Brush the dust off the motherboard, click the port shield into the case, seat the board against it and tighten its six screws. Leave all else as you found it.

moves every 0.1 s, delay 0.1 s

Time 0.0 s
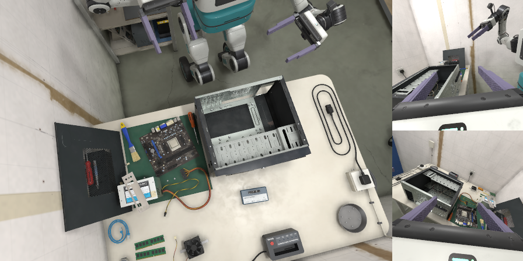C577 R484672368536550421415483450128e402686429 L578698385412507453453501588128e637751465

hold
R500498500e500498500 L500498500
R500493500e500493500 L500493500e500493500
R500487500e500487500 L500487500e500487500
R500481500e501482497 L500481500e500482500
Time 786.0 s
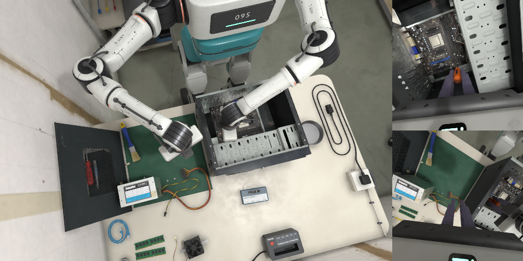C577 R489706283500600500583500556016e428645327 L528740306500600500504500400020e584641345

L504500501500509500500
L501500502500509501500
L496500501500509500500
L499500499500509499500
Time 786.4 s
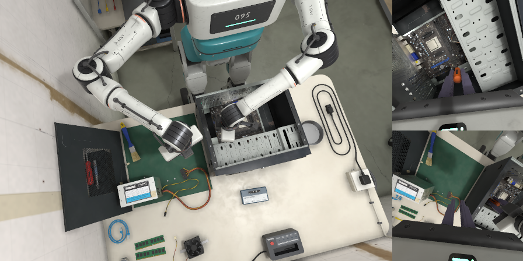C577 R489706283500600500583500556016e428645327 L528740307500600499490499401020e585641345

L504500498501509500500
L502500500500509501500
L498500504500509500500
L498500500500509499500
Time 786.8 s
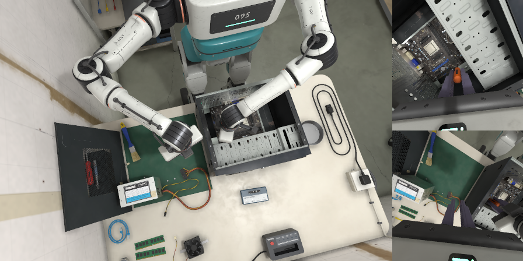C577 R489706283500600500583500556016e428645327 L528740307499600500476499403020e586642345

L500500496501509499500
L502500500501509500500
L501500506499509500500
L500500504499509500500
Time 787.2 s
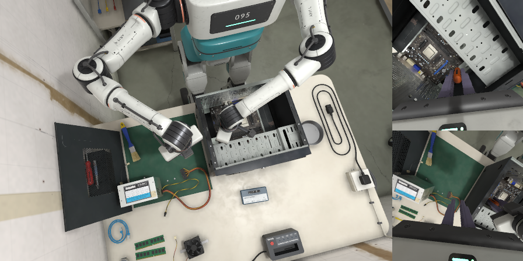C577 R489706283500600500583500556016e428645327 L528740307500600500463500407020e586642345

L500500499501508499500
L500500498502505499500
hold
L500500500500500500500
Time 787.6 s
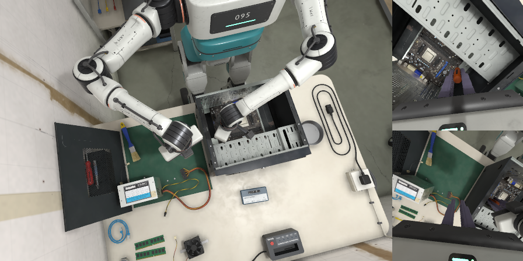C577 R489706283500600500583500556016e428645327 L528740306500600500454500411020e586643344

hold
L500500500500503500500
L500501500500519500500
L500501500500535500500
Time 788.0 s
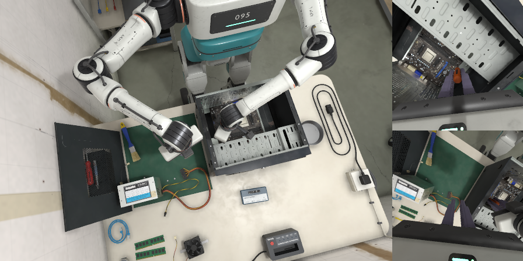C577 R489706283500600500583500556016e428645327 L528740307500600500449500414020e586643344

L500501500500543500500
L500501500500544500500
L501501500500544500500
L501501500500545500500
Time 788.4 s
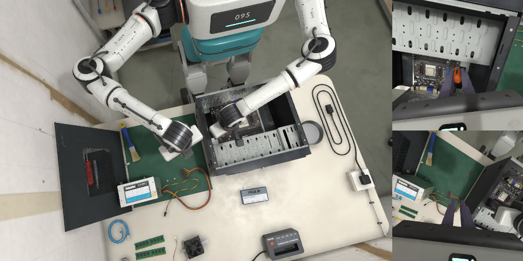C577 R489706283500600500583500556016e428645327 L528740307500600500408500462020e588646344

L501501500500545500500
L500501500500541500500
L500501500500525500500
L500501500500509500500
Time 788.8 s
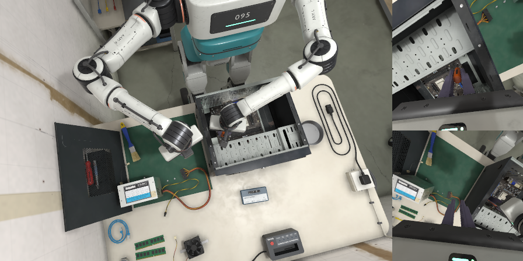C577 R489706283500600500583500556016e428645327 L528740307500600499403500523020e589648344

hold
hold
L500501500500517500500
L500501500500531500500
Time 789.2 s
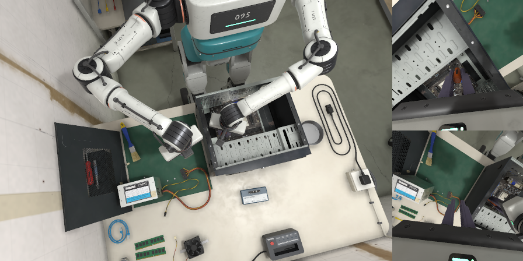C577 R489706283500600500583500556016e428645327 L528740307500600499407500536020e590649344

L500501500500523500500
hold
hold
hold
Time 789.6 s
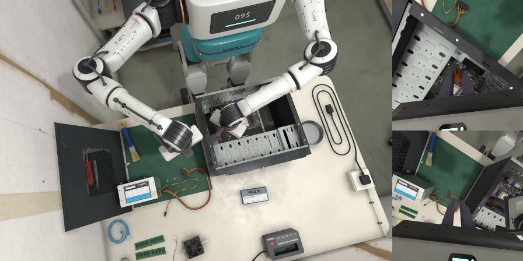C577 R489706283500600500583500556016e428645327 L528740307500600499416500555020e590649344

L500501500500517500500
L500501499500532500500e500501500
L500501499500523500500
L500501500500508500500
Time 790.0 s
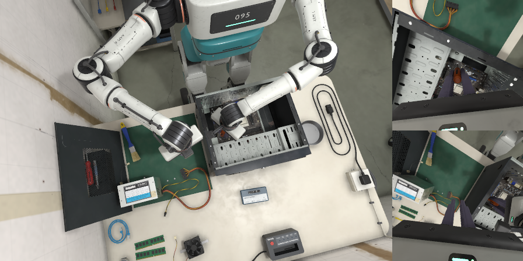C577 R489706283500600500583500556016e428645327 L528740307500600499436500577020e590649344

hold
hold
L500501500500517500500
L500501499500531500500
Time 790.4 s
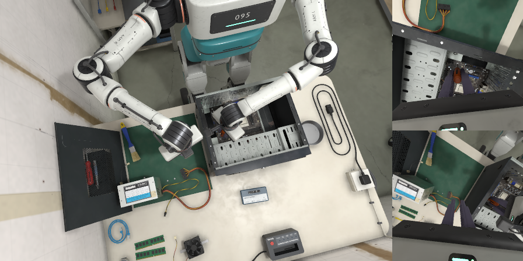C577 R489706283500600500583500556016e428645327 L528740307500600499446500584020e590650344

L500501499500523500500
hold
L500501500500502500500
hold
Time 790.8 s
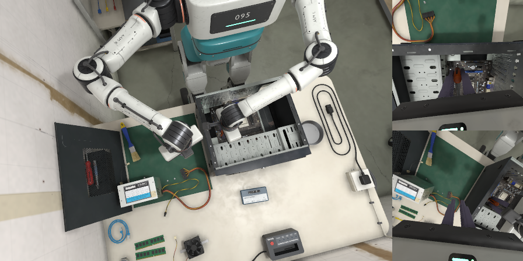C577 R489706283500600500583500556016e428645327 L528740306500600500464500593020e591651343

hold
L500501500500518499500
L500501500500532499500
L500501500500524500500
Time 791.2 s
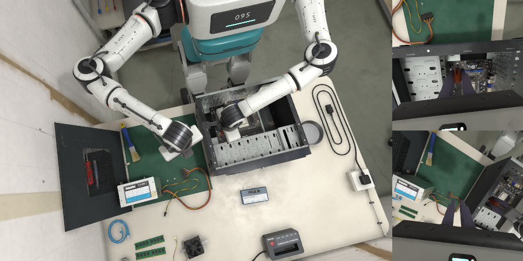C577 R489706283500600500583500556016e428645327 L528740306500600500480500598020e590651343

L500501500500510500500
hold
hold
L500501500500509500500
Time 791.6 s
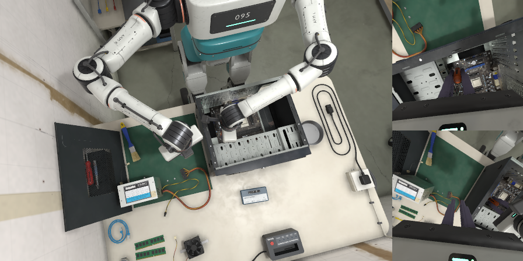C577 R489706283500600500583500556016e428645327 L528740306500600500493500600020e591652343

L500501500500516500500
L500501500500513500500
hold
hold
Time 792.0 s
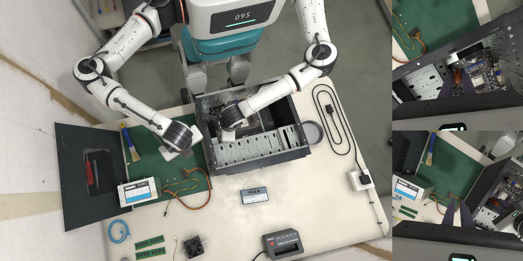C577 R489706283500600500583500556016e428645327 L528740306499600500506500600021e591652343

L500501501499495499500
L500500501499487499500
L500500500500482500500
L500500499501481500500
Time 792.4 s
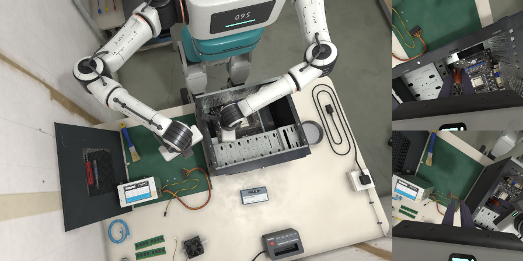C577 R489706283500600500583500556016e428645327 L528740307500600499494501600021e591651343

L500499500500487500500
L500497500500492500500
L500496500500495500500
L500496500500496500500
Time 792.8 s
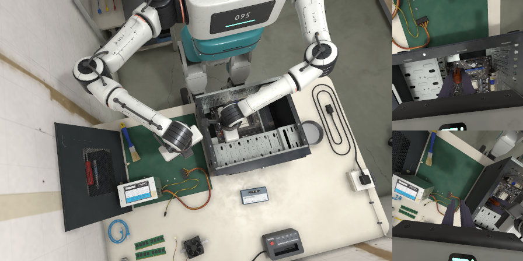C577 R489706283500600500583500556016e428645327 L528739306500600500475500597021e591651343

hold
L500499500500499500500
hold
hold
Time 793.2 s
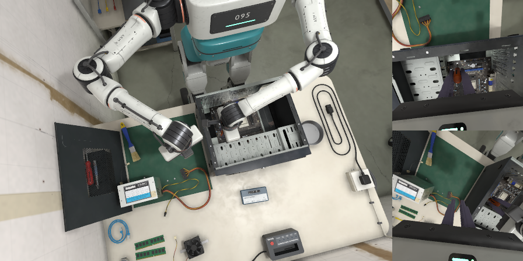C577 R489706283500600500583500556016e428645327 L528738307500600500473500596021e591650343

R508497501499494496500 L500479500500485500500
R516494502498488491500 L502460500500469501500
R518493503497486489500 L509457501499464504500e520469506
R519493503497486489500 L516464501498465508500e534472509
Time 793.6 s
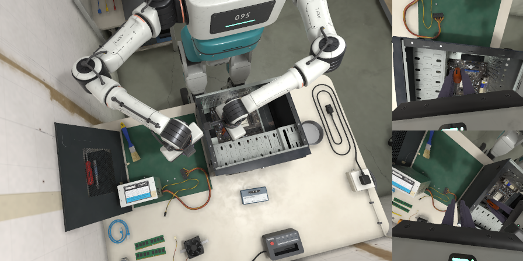C577 R494704284511599498574493567016e426646329 L530725307497600498440500580020e595641345

R519493503498486489500 L521468500498465511500e543475513
R519493503498487489500 L523469501498465512500e546480516
R518492503497487489500 L524469501500466513500e546484519
R518493504497486489500 L524470501501466514500
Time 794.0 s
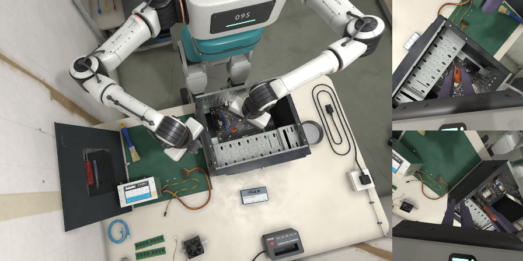C577 R502701285527596498556485581016e424648330 L540711307482598489409488539020e615632352

R519493504498486489500 L523470501503466515500
R518493503498487489500 L523470501504467515500
R518492503497487489500 L524469501505468516500
R518492504497487489500 L524469501506468517500
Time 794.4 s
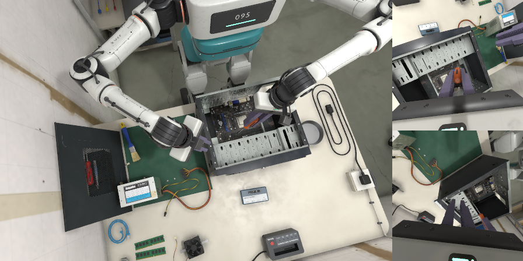C577 R510698287543590502535481592016e423650331 L550698307467592481407464489020e633628364

R518492505498486489500 L524469501508468518500
R517492504498486489500 L522471501510469518500
R517492504497487489500 L515480501512470515500e516496521
R518492505497487489500 L507491500513472511500e505492512
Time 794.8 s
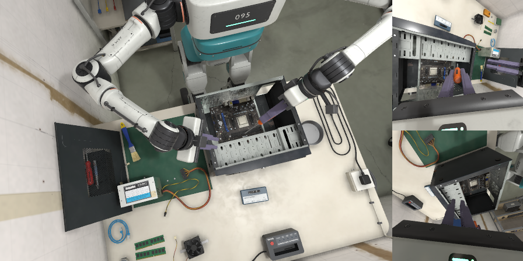C577 R518694289556582509512481597016e423654330 L559686308454585474436448444020e645628377

R517492505498486489500 L502497500509483506500
R517492505498486489500
R517491505498487489500e506505495
R517491505497487489500e508503494
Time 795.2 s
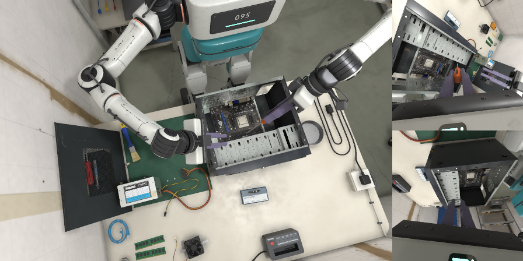C577 R526690291566572520488484598016e427657327 L560685308453585474448450431020e645626378

R517492505497487489500
R517492505498487489500
R516491505498486489500
R516492506497486489500
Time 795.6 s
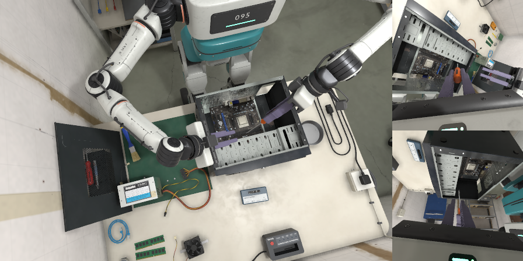C577 R533687293572562532466492594016e432660324 L560685308454585474448450431020e645626378

R517494507497488490500
R519498509498489491500
R526508513499493494500
R531518516
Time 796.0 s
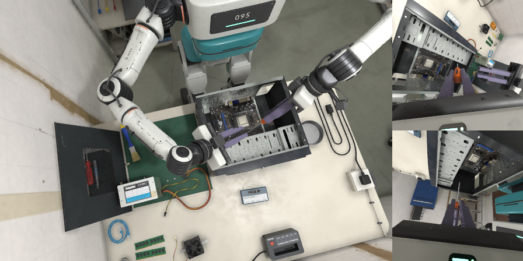C577 R542687298573553542451500587016e439664321 L560685308454585474448450431020e645626378

R523515513e506505498 L500500500
R511508506500500500500
hold
R500501500
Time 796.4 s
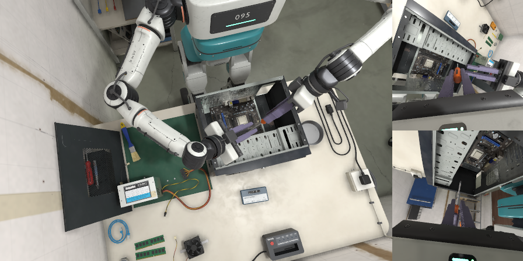C577 R549691301573553542450500587016e442666320 L560685308454585474448450431020e645626378

hold
hold
R504503502
R508506505
R510507506
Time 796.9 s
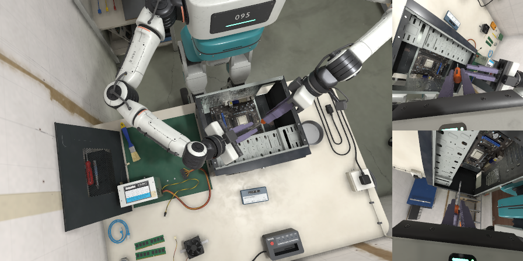C577 R550692302573553542450500587016e442667320 L560685308454585474448450431020e645626378

R509506506
R509506505
R509506505
R506505503
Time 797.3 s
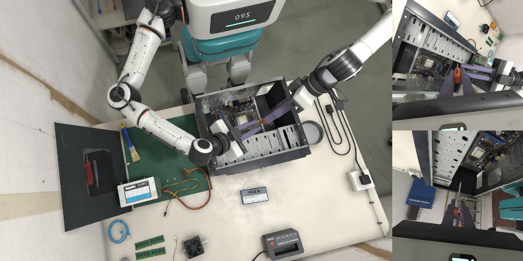C577 R554695304573553542450500587016e444668319 L560685308454585474448450431020e645626378

R503502501
hold
R500500501
R500500501500500500484
